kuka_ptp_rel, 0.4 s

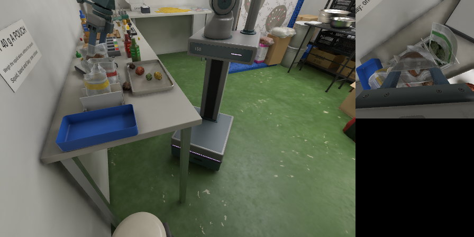R joints 67 42 40 101 -61 32 -98, 537 -384 1014, 30 -30 -91, -92 -33 -20, 66. Torso joints 602. Base. Camera 1029 191 1236, -69 -30 -66, -40 92 0

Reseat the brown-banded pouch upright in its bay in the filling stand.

GRIP(67.2)
